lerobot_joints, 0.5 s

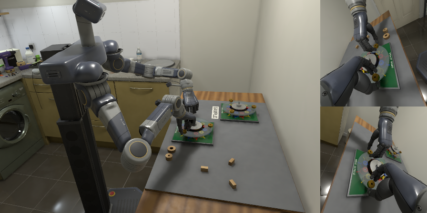R joints 47 59 -89 108 55 -63 9, 445 -57 75, 0 0 -100, 64 77 0, 28, tips 15 25 125, 24 68 125, 7 68 125, -10 40 65, -22 39 59. L joints 43 65 -83 87 90 -68 -45, 482 85 74, 0 0 -100, -14 99 0, 28, tips 15 -25 125, 24 -68 125, 6 -68 125, -10 -41 64, -22 -40 58. Torso joints 615. Base. Camera 345 -1016 707, -1 89 -45, 100 -2 -6
{"right_j1.pos": 47.3, "right_j2.pos": 58.9, "right_j3.pos": -89.0, "right_j4.pos": 108.4, "right_j5.pos": 54.8, "right_j6.pos": -63.5, "right_j7.pos": 8.9, "right_grip.pos": 29, "right_thumb_x.pos": 14.6, "right_thumb_y.pos": 25.4, "right_thumb_z.pos": 124.6, "right_index_x.pos": 23.7, "right_index_y.pos": 68.2, "right_index_z.pos": 125.5, "right_middle_x.pos": 6.6, "right_middle_y.pos": 67.9, "right_middle_z.pos": 125.2, "right_ring_x.pos": -9.8, "right_ring_y.pos": 40.5, "right_ring_z.pos": 64.7, "right_little_x.pos": -21.5, "right_little_y.pos": 38.8, "right_little_z.pos": 59.3, "left_j1.pos": 43.0, "left_j2.pos": 64.9, "left_j3.pos": -82.6, "left_j4.pos": 86.9, "left_j5.pos": 89.5, "left_j6.pos": -67.6, "left_j7.pos": -44.7, "left_grip.pos": 29, "left_thumb_x.pos": 15.1, "left_thumb_y.pos": -25.4, "left_thumb_z.pos": 124.5, "left_index_x.pos": 24.1, "left_index_y.pos": -68.1, "left_index_z.pos": 125.3, "left_middle_x.pos": 6.5, "left_middle_y.pos": -68.5, "left_middle_z.pos": 125.5, "left_ring_x.pos": -9.8, "left_ring_y.pos": -40.8, "left_ring_z.pos": 64.3, "left_little_x.pos": -21.8, "left_little_y.pos": -39.7, "left_little_z.pos": 58.2, "t1.pos": 615.0, "forward.pos": 0.0, "left.pos": 0.0, "turn_left.pos": 0.0}

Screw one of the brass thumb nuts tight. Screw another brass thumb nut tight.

{"right_j1.pos": 47.4, "right_j2.pos": 58.6, "right_j3.pos": -89.0, "right_j4.pos": 108.9, "right_j5.pos": 53.7, "right_j6.pos": -63.9, "right_j7.pos": 10.3, "right_grip.pos": 18, "right_thumb_x.pos": 14.7, "right_thumb_y.pos": 31.4, "right_thumb_z.pos": 124.6, "right_index_x.pos": 23.7, "right_index_y.pos": 63.2, "right_index_z.pos": 125.5, "right_middle_x.pos": 6.6, "right_middle_y.pos": 62.9, "right_middle_z.pos": 125.1, "right_ring_x.pos": -9.8, "right_ring_y.pos": 40.6, "right_ring_z.pos": 65.5, "right_little_x.pos": -21.3, "right_little_y.pos": 38.8, "right_little_z.pos": 59.4, "left_j1.pos": 42.8, "left_j2.pos": 65.0, "left_j3.pos": -82.3, "left_j4.pos": 86.5, "left_j5.pos": 90.1, "left_j6.pos": -68.2, "left_j7.pos": -45.9, "left_grip.pos": 19, "left_thumb_x.pos": 15.1, "left_thumb_y.pos": -30.4, "left_thumb_z.pos": 124.5, "left_index_x.pos": 24.1, "left_index_y.pos": -63.1, "left_index_z.pos": 125.3, "left_middle_x.pos": 6.5, "left_middle_y.pos": -63.5, "left_middle_z.pos": 125.5, "left_ring_x.pos": -9.8, "left_ring_y.pos": -39.9, "left_ring_z.pos": 66.2, "left_little_x.pos": -21.2, "left_little_y.pos": -38.7, "left_little_z.pos": 59.9, "t1.pos": 615.0, "forward.pos": 0.0, "left.pos": 0.0, "turn_left.pos": 0.0}
